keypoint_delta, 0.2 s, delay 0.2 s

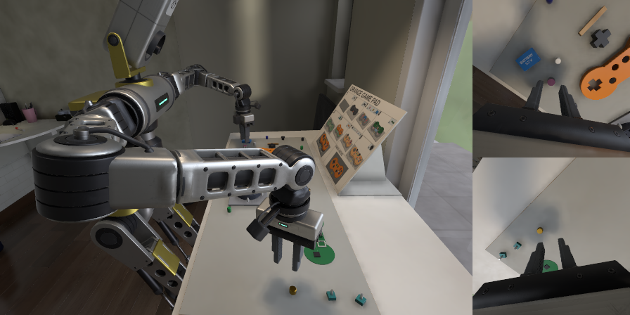R 75 404 363, 0 100 1, -84 -1 54, 28. L 12 417 1073, 0 100 0, 42 0 -91, 32. Base. Camera 470, -3 43 90, 100 7 0

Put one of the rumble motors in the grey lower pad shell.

R505507467499499496502500500 L500500500 B500500500
